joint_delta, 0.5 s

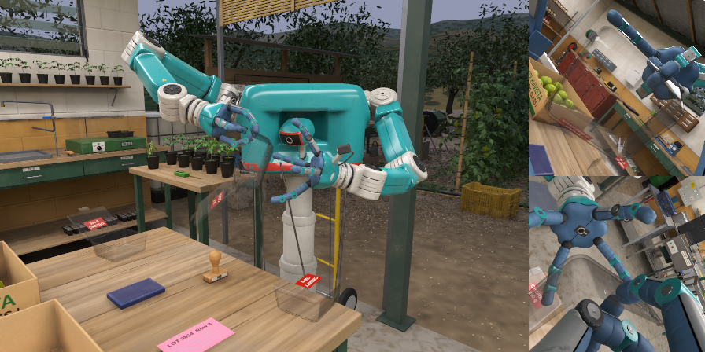R joints 113 69 -126 100 39 32 142, 538 -160 374, 35 88 -32, 94 -31 17, 61, tips 0 22 88, 9 0 119, 0 96 108, -2 0 117. L joints 51 10 -35 65 -39 39 -95, 554 -99 317, 16 -95 26, -5 26 97, 126, tips 0 89 113, 88 0 114, 0 -88 113, -88 0 113. Torso joints 581. Camera 1351 -146 451, -98 1 -21, 1 100 0

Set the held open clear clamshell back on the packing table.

R493535480466488468497501t500500499i484500489m500500500r512500492 L419606509599531538504500t500500500i501500499m500500500r500500500
